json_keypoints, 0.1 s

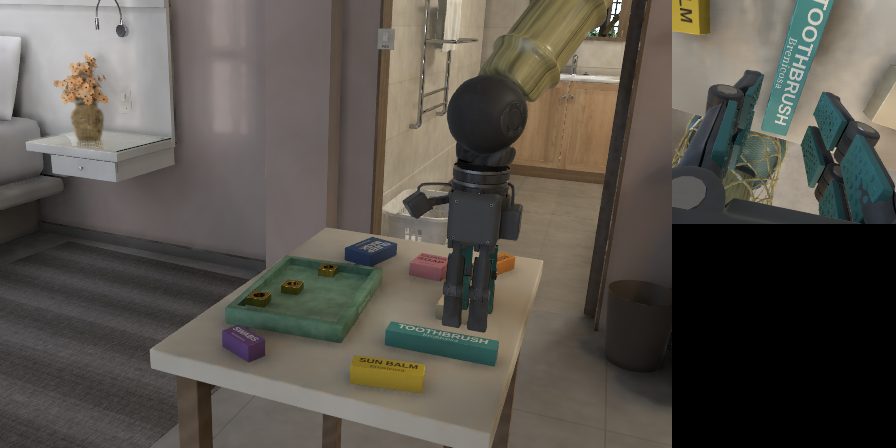R 614 -41 69, 0 0 -100, 8 -100 0, 44. Camera 465 686 394, 39 -87 -30, -91 -42 3
{"arm": {"points": [614.6, -41.1, 189.0, 611.6, -9.5, 69.0, 616.7, -72.8, 69.1]}}

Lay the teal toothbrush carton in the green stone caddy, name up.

{"arm": {"points": [615.0, -41.1, 171.0, 611.9, -9.6, 51.0, 617.0, -72.9, 51.0]}}
